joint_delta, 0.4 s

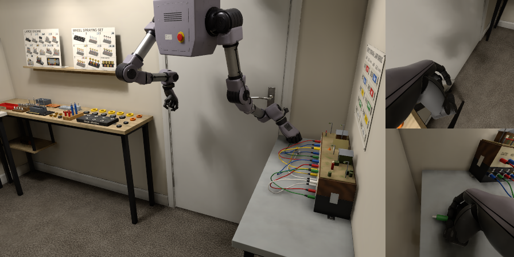R joints 7 2 54 -42 -56 136, 456 -398 -4, 41 -1 -91, -24 -97 -10, 0, tips 16 34 107, 21 53 108, 5 44 72, -11 40 64, -27 38 58. L joints -52 2 136 0 -76 0, 89 279 137, -48 3 -88, -88 2 48, 11, tips 15 -28 108, 22 -64 110, 5 -44 74, -11 -40 66, -27 -38 59. Torso joints 792. Base. Camera -988 -1022 646, 66 66 -35, 70 -71 -3

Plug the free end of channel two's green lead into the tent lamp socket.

R442505657544423425500t500507499i500493498m500500496r500500496l500500496 L500500500500500500501t499500500i500500500m500500499r500499499l500500500 B500500500
